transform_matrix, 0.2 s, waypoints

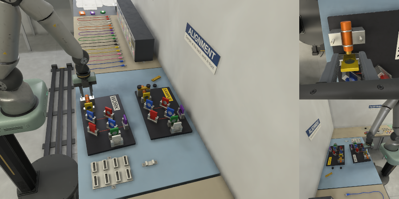R 353 33 112, 0 -1 -100, 100 6 0, 35. Base. Camera 398 -866 869, 24 70 -67, 96 -27 7
matrix: -0.060 0.998 -0.004 0.353 0.998 0.060 -0.007 0.033 -0.007 -0.004 -1.000 0.112; gripper: 0.035
base: 0.000 0.000 0.000

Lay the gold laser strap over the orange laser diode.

matrix: -0.060 0.998 -0.004 0.352 0.998 0.060 -0.009 0.035 -0.009 -0.004 -1.000 0.112
base: -0.001 0.032 0.000
